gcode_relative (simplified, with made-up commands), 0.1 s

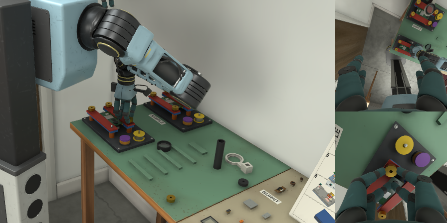R 343 -81 69, 0 0 -100, -97 -26 0, 18, tips 18 -17 130, 19 17 130, -19 5 130, -19 -5 130. L 397 107 438, 0 0 -100, 0 -100 0, 112, tips 19 66 131, 19 -66 131, -19 -66 131, -19 66 131. Base. Camera -737 -825 759, 79 42 -45, 50 -86 8

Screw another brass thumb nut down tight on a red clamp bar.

T1 G91 G1 X3.9 Y-1.0 Z0.9 A-0.3 B-0.4 C-11.7 S3.5
